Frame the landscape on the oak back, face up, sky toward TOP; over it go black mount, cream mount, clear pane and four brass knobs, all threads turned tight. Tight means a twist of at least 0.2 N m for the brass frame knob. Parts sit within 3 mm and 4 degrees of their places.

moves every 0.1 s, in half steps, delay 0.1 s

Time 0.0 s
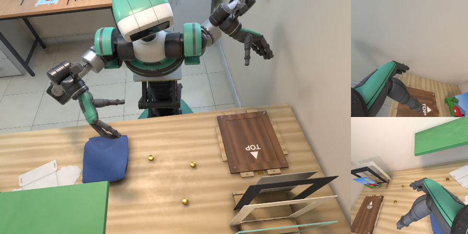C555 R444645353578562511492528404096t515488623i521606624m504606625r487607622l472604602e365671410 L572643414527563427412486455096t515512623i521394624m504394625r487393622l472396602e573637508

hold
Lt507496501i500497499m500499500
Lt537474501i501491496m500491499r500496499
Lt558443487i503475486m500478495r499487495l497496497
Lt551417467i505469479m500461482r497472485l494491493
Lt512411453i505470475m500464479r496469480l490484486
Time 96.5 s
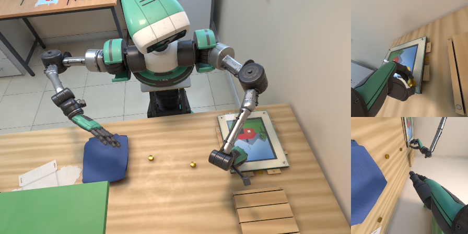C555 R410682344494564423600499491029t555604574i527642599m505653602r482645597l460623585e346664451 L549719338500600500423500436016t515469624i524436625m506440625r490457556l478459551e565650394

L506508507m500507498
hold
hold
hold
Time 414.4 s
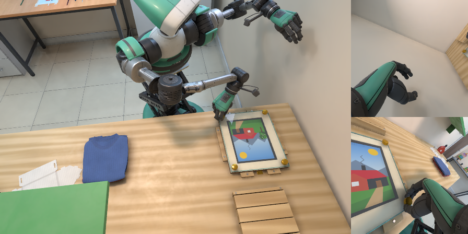C555 R546720402499600500429500429016t514530624i523559625m507562625r491540564l479540557e486658394 L615646446561564454497560580043t515482625i524424625m506424625r490459566l479461560e582674559

R500502498500510500500t508542478r500500497l500500498
R498502500500546500500t509541480i500481492m498480490l500500498e514494515
R496502501500576500500t511539482i501482493r499500497l500501498e525490525
R497500503500562500500t512538483i500485494m496480491l500501498
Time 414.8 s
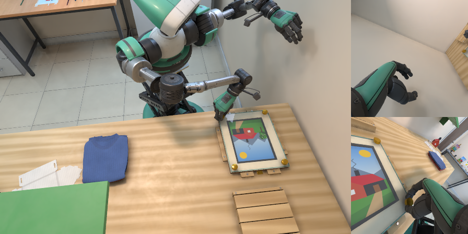C555 R546721401500600500416500446015t508530624i523556624m509563625r491540560l479540554e488658395 L615646445561565454497560580043t515482625i524424625m506424625r490459566l479461560e582674559

Rt515536484i498491496m496481491r500501497l500501498
R498500500500506500500t516533486m497480491r500501498l500501498
Rt517531487i497492496m497481491
R498500500500504500500t518530488i497492497m497482492r500501499
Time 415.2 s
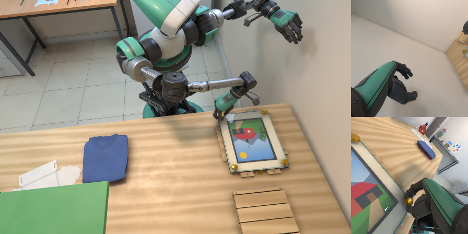C555 R546721401500600500407500463014t507531623i525556624m508563625r490541557l478541552e490657397 L615646445561564454497560580043t515482625i524424625m506424625r490459566l479461560e582674559

R498500499500520500500e501496504
R496500499500536500500t518530488r500502499
R497500503500528500500t507529488
Rt494519491i498490496m501484493
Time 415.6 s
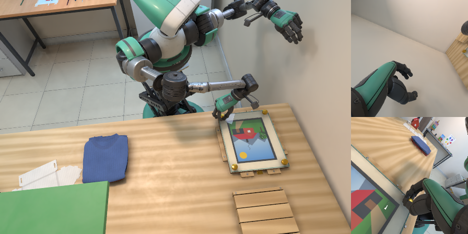C555 R545721400499600500403499478000t526545620i523554624m504560624r490542556l478542551e490657398 L615646445561564454497560580043t515482625i524424625m506424625r490459566l479461560e582674559

Rt493515493m501486494
Rt494513494
Rt495512495i497489496m500487495
Rt493500500i499499499m500497498r500499502l500500501
Rt490477505i500517502m500516501r500499503l501498503
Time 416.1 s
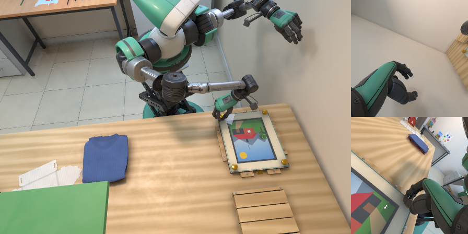C555 R545721400499600499402499480000t525546620i524555625m507559625r490543556l478542551e490658398 L615646445561564454497560580043t515482625i524424625m506424625r490459566l479461560e582674559

R506500509502498500500t490460505i501531501m500528500r500498508l501498507
R504500509502496500500t489457504i500526501m500528500r500499505
R502502510502494500500t488453501i499520499
Rt494474497r500500502l500500502
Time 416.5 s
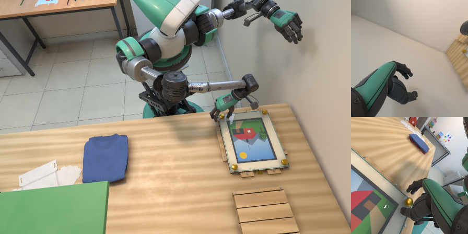C555 R545721401499600500402500478058t516511625i524583626m507586625r490541563l479539558e491658398 L615646446561564454497560580043t515482625i524424625m506424625r490459566l479461560e582674559

R500500500500498500500t497486497m500501500
Rt501504500r500500502
R500492500500502498500t502509502r500500502l500500501e500488502
R500482500500506500500t502510502e499480504
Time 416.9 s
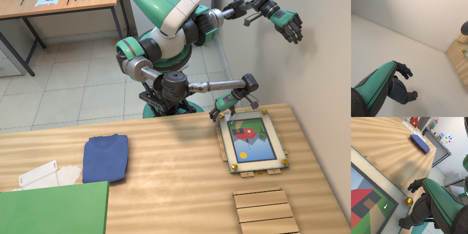C555 R545721401499600500403499477080t512494622i523589625m507589625r490541564l479539559e491658398 L615646446561564454497560580043t515482625i524424625m506424625r490459566l479461560e582674559

R500470500500506500500e499472506
R498460499t501503500e495466503
R488452493493496498500e486458495
R475450483489492497500
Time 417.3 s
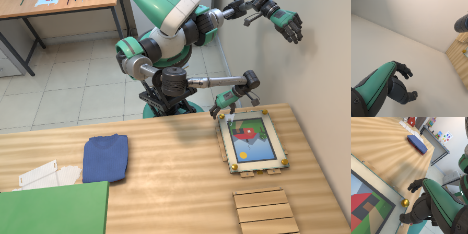C555 R545714401500600500402500480070t515504624i523589625m507589625r491541566l479539560e490652399 L615646446561564454497560580043t515482625i524424625m506424625r490459566l479461560e582674559

R459450469480488495500e453442476
R444454458473484492500e439418480 Le500498500
R430456451469480489500e425416479
R425458446466478488500e414428478
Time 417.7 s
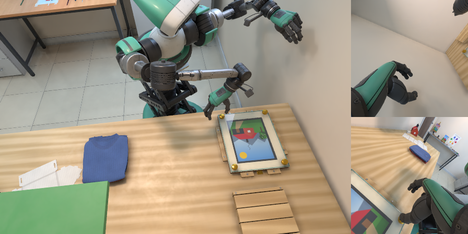C555 R536704394506598484405501470070t515505624i523589625m507589625r491541566l479539560e481639395 L615646445561564454497560580043t515482625i524424625m506424625r490459566l479461560e582674559

R423460445464476488500e411438483
R425458444464476488500e412428501
R423458445465478490500e409436506
R423458445465478490500e402460495
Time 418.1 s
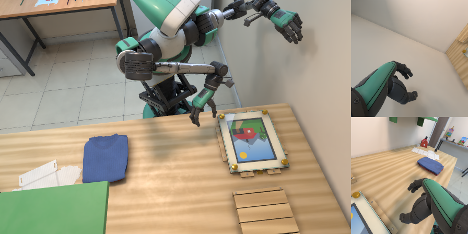C555 R520695381520590461412500453070t515505624i523589625m507589625r491541566l479539560e462624392 L615646445561564454497560580043t515482625i524424625m506424625r490459566l479461560e582675559

R423462445465478490500e396482488
R424460442464478488500e391490492
R429466447467480490500e391512485
R438468456471482491500e394536479
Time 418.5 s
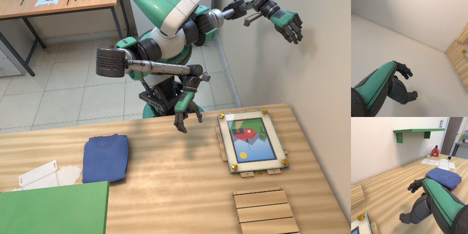C555 R505686369535575444420493440070t515505624i523589625m507589625r491541566l479539560e440618391 L615646445561564454497560580043t515482625i524424625m506424625r490459566l479461560e582675559

R455478468478486493500e416546477
R472484478484492496500e442538483
R485492489491496498500e473522492
Re491510496
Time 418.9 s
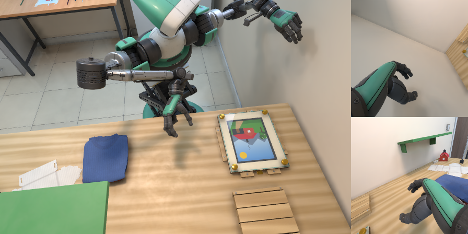C555 R496682363543565438426487435070t515505624i523589625m507589625r491541566l479539560e421626388 L615646445561564454497560580043t515482625i524424625m506424625r490459566l479461560e582675559

hold
hold
hold
hold
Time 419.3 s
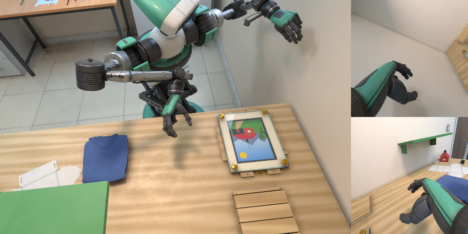C555 R496681363544565437426487434070t515505624i523589625m507589625r491541566l479539560e420627387 L615646446561564454497560580043t515482625i524424625m506424625r490459566l479461560e582675559

hold
hold
hold
hold
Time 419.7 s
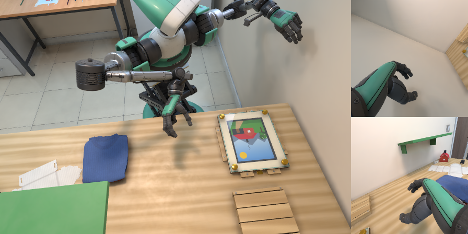C555 R496681363544565437426487435070t515505624i523589625m507589625r491541566l479539560e420627387 L615646446561564454497560580043t515482625i524424625m506424625r490459566l479461560e582675559

hold
hold
hold
hold
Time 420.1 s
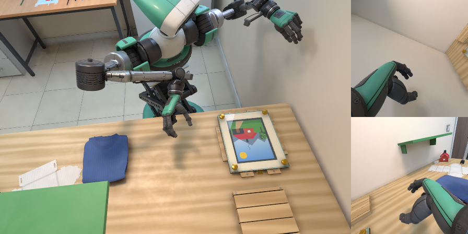C555 R496681363544565437426487435070t515505624i523589625m507589625r491541566l479539560e420627387 L615646446561564454497560580043t515482625i524424625m506424625r490459566l479461560e582675559

done
